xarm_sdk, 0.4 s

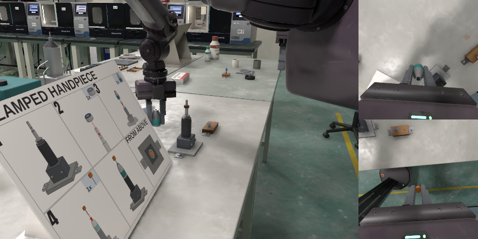R 384 -237 217, -1 0 -100, 56 -83 0, 14. L 533 134 70, -1 0 -100, -36 -93 0, 26. Base. Camera -209 601 395, 75 -56 -34, -60 -80 1
right.set_servo_cartesian([384.0, -236.8, 217.4, -179.8, 0.3, 33.8])
right.set_gripper_position(112)
left.set_servo_cartesian([533.1, 133.9, 70.0, -179.9, 0.5, -20.8])
left.set_gripper_position(198)
base.move(0.0, 0.0, 0.0)

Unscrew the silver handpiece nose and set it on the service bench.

right.set_servo_cartesian([384.5, -236.8, 217.2, -179.8, 0.3, 33.8])
right.set_gripper_position(0)
left.set_servo_cartesian([543.1, 138.5, 18.2, -179.8, 0.1, -20.9])
left.set_gripper_position(0)
base.move(-0.2, -0.1, 0.0)
